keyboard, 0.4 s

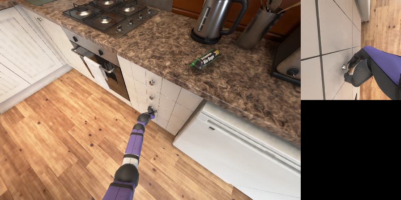R 5 830 429, -4 33 94, 40 87 -29, 27, tips 15 23 121, 21 64 122, 4 67 121, -12 65 120, -27 67 108. Base. Head 36 58. Camera 880, 0 85 53, 100 0 0

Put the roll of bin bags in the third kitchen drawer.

> a10 s15 x20 thumb 2 13 -8 index -1 -13 -4 middle 0 -7 -2 ring 0 -5 0 little 0 -4 0
